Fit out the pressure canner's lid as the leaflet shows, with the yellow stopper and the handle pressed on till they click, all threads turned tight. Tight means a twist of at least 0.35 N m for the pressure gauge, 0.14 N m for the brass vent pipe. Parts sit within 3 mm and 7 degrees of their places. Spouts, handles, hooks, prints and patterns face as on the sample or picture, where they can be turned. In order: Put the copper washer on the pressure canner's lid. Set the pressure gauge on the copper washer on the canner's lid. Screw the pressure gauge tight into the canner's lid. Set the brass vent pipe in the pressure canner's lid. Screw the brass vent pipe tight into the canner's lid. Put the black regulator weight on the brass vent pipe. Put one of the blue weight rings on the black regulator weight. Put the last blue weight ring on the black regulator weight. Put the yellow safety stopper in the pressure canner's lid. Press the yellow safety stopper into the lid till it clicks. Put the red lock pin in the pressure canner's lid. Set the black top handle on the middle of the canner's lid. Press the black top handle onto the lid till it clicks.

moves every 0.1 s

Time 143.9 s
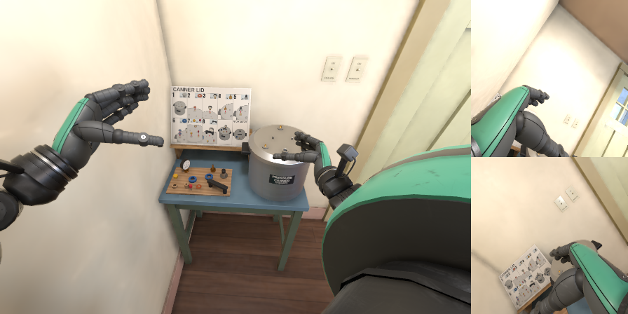C540 R537585368426516565565493576096t515488623i521606624m504606625r487607622l472604602e585593239 L464542330590508543535544417096t515512623i521394624m504394625r487393622l472396602e426601223 E464538

hold
B501498498
B505493494
B510485488
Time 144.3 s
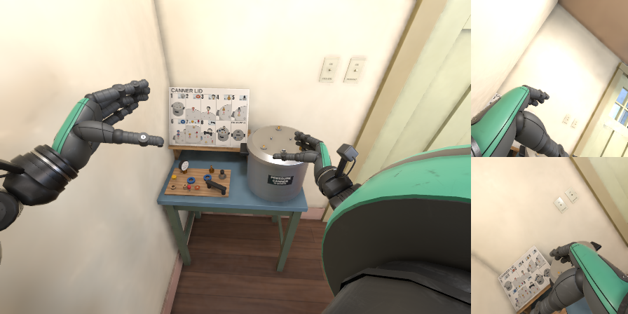C540 R538585369426516565565493576096t515488623i521606624m504606625r487607622l472604602e585593240 L464542330590508543535544417096t515512623i521394624m504394625r487393622l472396602e426601223 E464538

B515476482
B519468476
B523461470
B526456465
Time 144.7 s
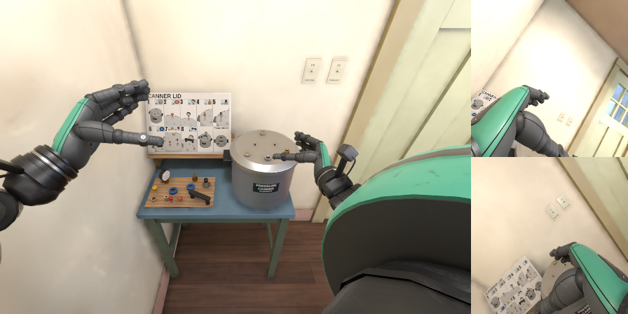C540 R538585369426516565565493576096t515488623i521606624m504606625r487607622l472604602e584593238 L464542330590508543535544417096t515512623i521394624m504394625r487393622l472396602e425601220 E464538

B529451461
B532446458
B534442455
B536439453
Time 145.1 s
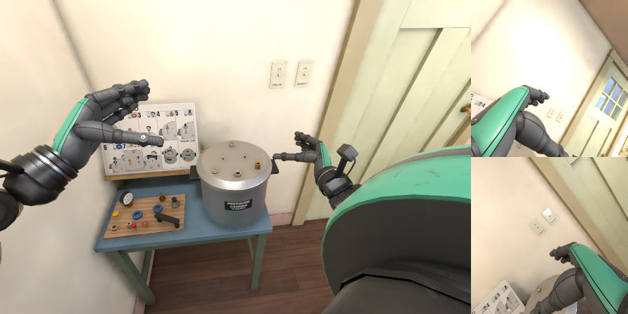C540 R538585369426516565565493576096t515488623i521606624m504606625r487607622l472604602e584593238 L464542330590508543536544417096t515512623i521394624m504394625r487393622l472396602e425601219 E464538

B536438452
B536437451
B536438452
B535440453
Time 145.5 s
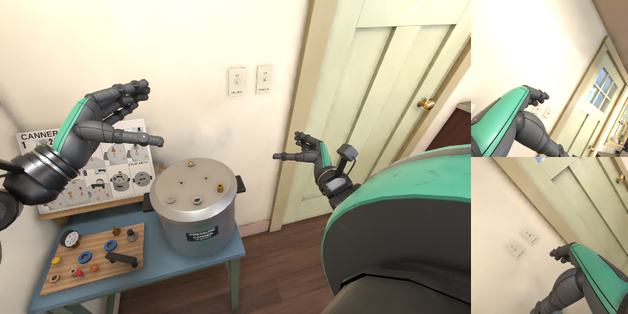C540 R537585368426516565565493576096t515488623i521606624m504606625r487607622l472604602e583593237 L464542330590508543535544417096t515512623i521394624m504394625r487393622l472396602e425601218 E464538

B534443456
B531447458
B529451462
B526457466
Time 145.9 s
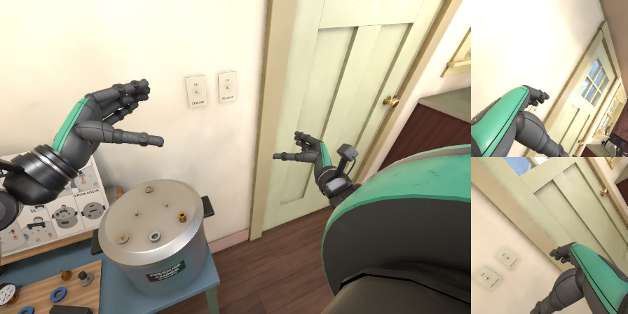C540 R537586368426516565565494576096t515488623i521606624m504606625r487607622l472604602e583593237 L464542330590508543535543417096t515512623i521394624m504394625r487393622l472396602e425601219 E464538

B522463472
B518471477
B513478483
B509486488
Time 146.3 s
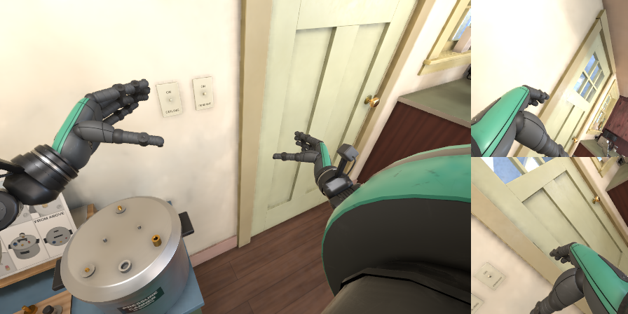C540 R537586368426516565565494576096t515488623i521606624m504606625r487607622l472604602e584593238 L464542330590508543535543417096t515512623i521394624m504394625r487393622l472396602e425601221 E464538

hold
hold
hold
hold
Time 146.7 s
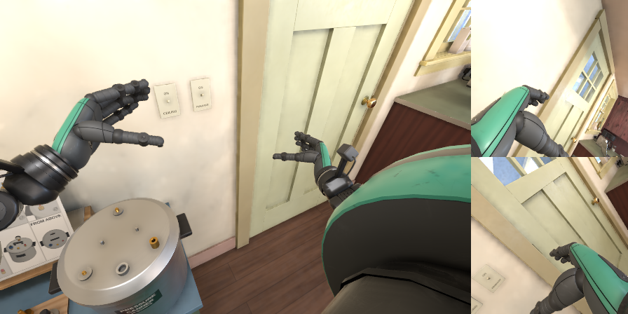C540 R538585369426516565565493576096t515488623i521606624m504606625r487607622l472604602e585593240 L464542330590508543535544417096t515512623i521394624m504394625r487393622l472396602e426601224 E464538

hold
hold
hold
hold
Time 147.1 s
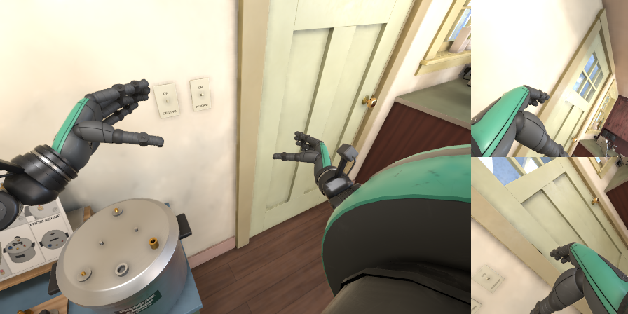C540 R537586368426516565565494576096t515488623i521606624m504606625r487607622l472604602e584593239 L464542330590508543535544417096t515512623i521394624m504394625r487393622l472396602e426601223 E464538

hold
hold
Lr500501500
Li501500500m501500500r500518501l500505503
Li502500500r501548490l503533506
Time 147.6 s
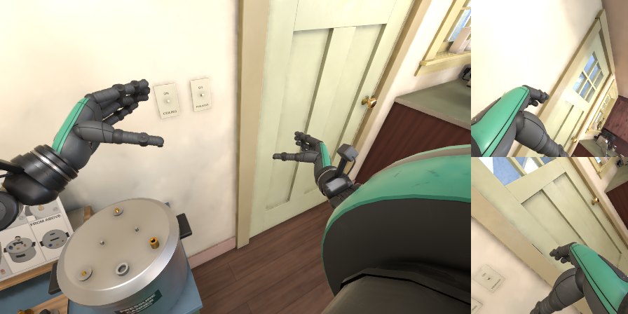C540 R537585368426516565565493576096t515488623i521606624m504606625r487607622l472604602e585593239 L464542330590508543535544417096t515512623i521394624m504394625r487397622l472396603e426601223 E464538

Lm502500500r502563461l507560489
Li502500500r502546449l507559461
Lr502520456l502532454
Ll501507467
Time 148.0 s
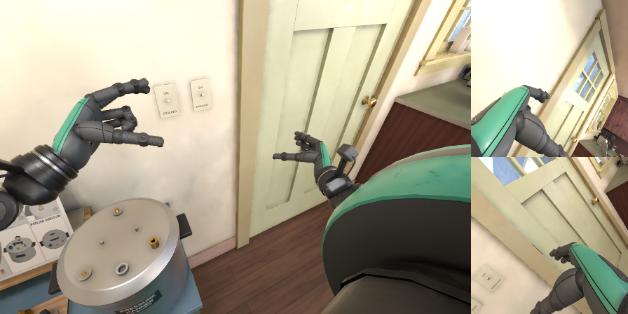C540 R537585368426516565565493576096t515488623i521606624m504606625r487607622l472604602e585593239 L464542330590508543535544417096t515512623i524395624m506394625r490459574l478463573e426601223 E464538

Ll501499490
L499500499r500500497l501500496
L490503495499500504500e484495493
L480506489497500509500e472491488
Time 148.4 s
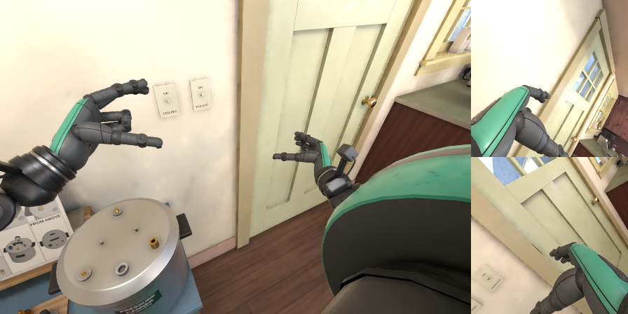C540 R537586368426516565565493576096t515488623i521606624m504606625r487607622l472604602e584593239 L463543329590510543535544417096t515512623i524395624m506394625r490460567l479461561e423601222 E464538

L469508484496500514500l500500499
L464510481495500517500
L463510480495500518500
L465510481495500519500
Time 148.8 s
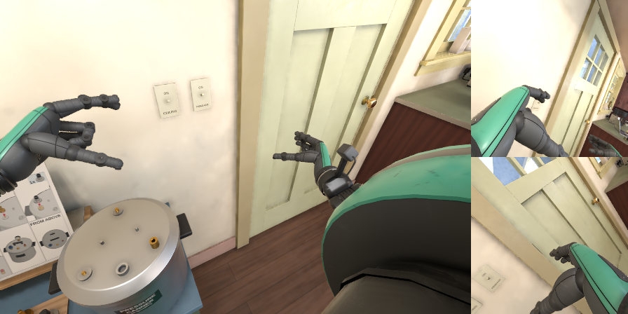C540 R538585369426516565565493576096t515488623i521606624m504606625r487607622l472604602e585593239 L449547322585532542525545414096t515512623i524395624m506394625r490460566l479461560e410595215 E464538

L467510482494500519500
L468509483494500519500
L468509483494500519500
L469510484494500519500
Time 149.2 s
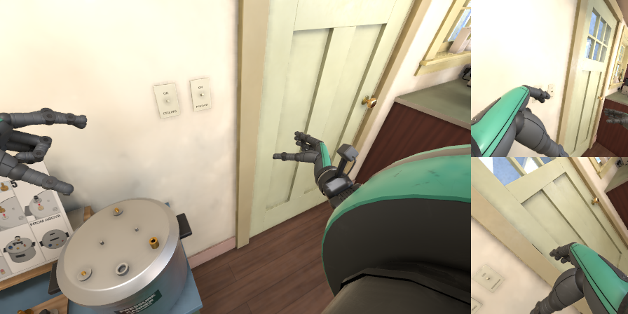C540 R537585368426516565565493576096t515488623i521606624m504606625r487607622l472604602e585593239 L434553315572558538513543411096t515512623i524395624m506394625r490460566l479461560e400587208 E464538

L470509484494499519500
L471509484495499519500
L471509485495500519500
L471510485494500519500
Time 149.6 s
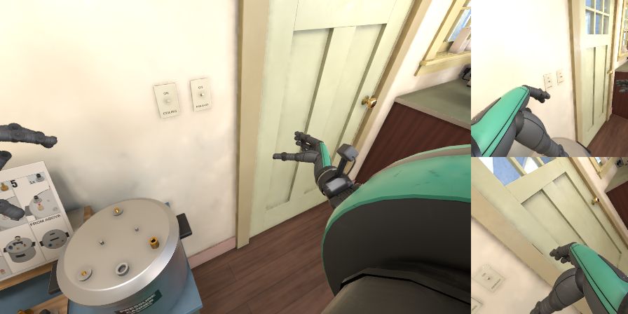C540 R537585369426516565565493576096t515488623i521606624m504606625r487607622l472604602e585593239 L421558308553578534502539408096t515512623i524395624m506394625r490460566l479461560e393580202 E464538

L471510485494500519500
L472510485494500519500
L472510485494500519500
L471510485494499519500
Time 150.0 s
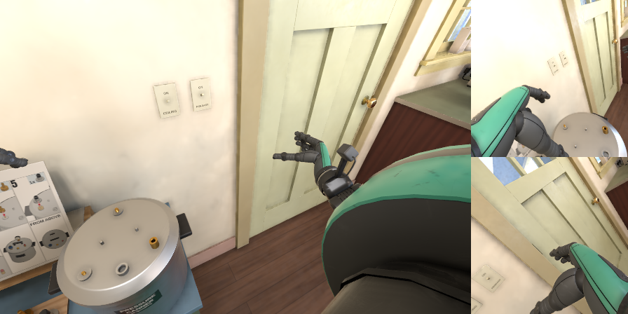C540 R537585368426516565565493576096t515488623i521606624m504606625r487607622l472604602e585593239 L408562302530592527493530405096t515512623i524395624m506394625r490460566l479461560e389573197 E464538

L471511484494499519500
L471511484495500519500
L471511484495500519500
L470512484494500519500
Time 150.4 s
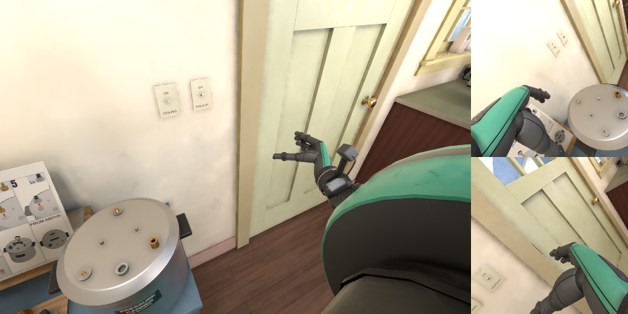C540 R537585369426516565565493576096t515488623i521606624m504606625r487607622l472604602e585593239 L394567295503598520487520403096t515512623i524395624m506394625r490460566l479461560e386568190 E464538

L468513483494499519500
L467513483494499519500
L467513482495500518500
L468513483495500517500
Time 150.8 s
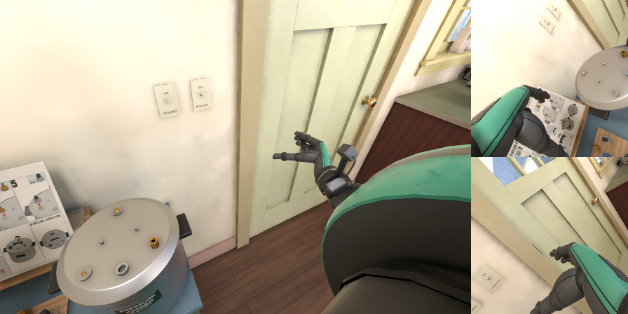C540 R537585368426516565565493576096t515488623i521606624m504606625r487607622l472604602e585593239 L379573287477596512483508402096t515512623i524395624m506394625r490460566l479461560e386563182 E464538

L471512485496499515500
L476510487496499512500
L485506492498500507500
hold
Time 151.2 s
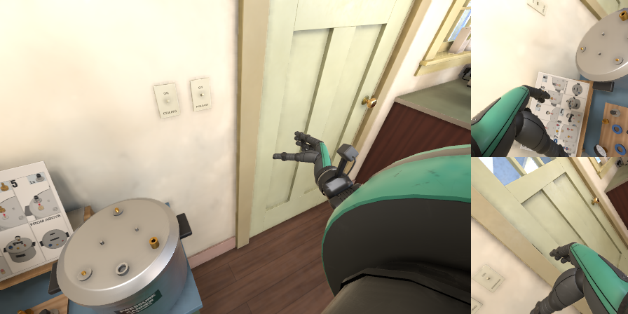C540 R537585369426516565565493576096t515488623i521606624m504606625r487607622l472604602e585593239 L369577282460592507483500401096t515512623i524395624m506394625r490460566l479461560e386560176 E464538

hold
hold
hold
L500500500
R500503500e495505499 L500503500
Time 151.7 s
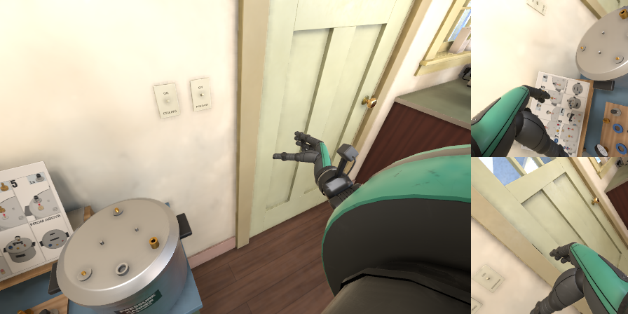C540 R537585368426516565565493576096t515488623i521606624m504606625r487607622l472604602e585593239 L368577282460591507483501401096t515512623i524395624m506394625r490460566l479461560e386559176 E464538

R500508500e490514497 L500509500e500509501
R500516500e487523497 L500516500e499517501
R500522500e488528497 L500522500499500500500e499522501
R500526500e488529497 L499527500e499523500
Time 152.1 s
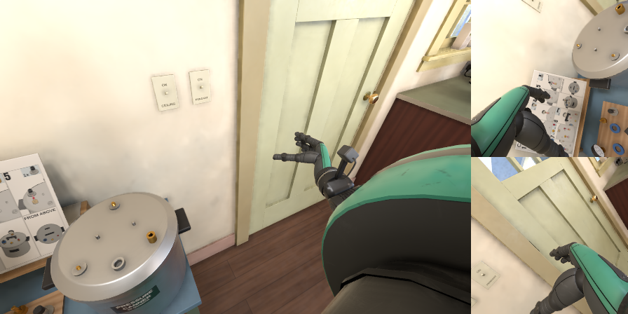C540 R538586368426516565565493576096t515488623i521606624m504606625r487607622l472604602e580594237 L369578281460591507483500401096t515512623i524395624m506394625r490460566l479461560e387558175 E464538

R500526501e488528498 L500527500e499522499
R500523501e491525499 L500524500e499521499
R500521500e493523499 L500520500e498520500
R500520499e494522499 L500520500e498520500
